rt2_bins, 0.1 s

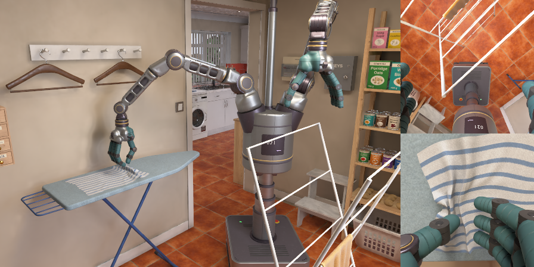R 206 -973 964, 1 -1 -100, 71 -71 2, 25, tips 0 -28 232, 37 24 234, 0 25 234, -37 25 234. L 651 55 1414, 0 0 -100, 0 -100 0, 202, tips 0 120 232, 37 -117 234, 0 -117 234, -37 -117 234. Camera 2117 -471 1646, -97 0 -25, 0 100 -1

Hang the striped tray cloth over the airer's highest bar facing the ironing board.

0 126 130 127 128 128 128 187 128 126 128 128 130 128 128 130 128 128 130 128 128 128 128 128 128 128 0 128 128 128 128 128 128 128 128 128 128 128 128
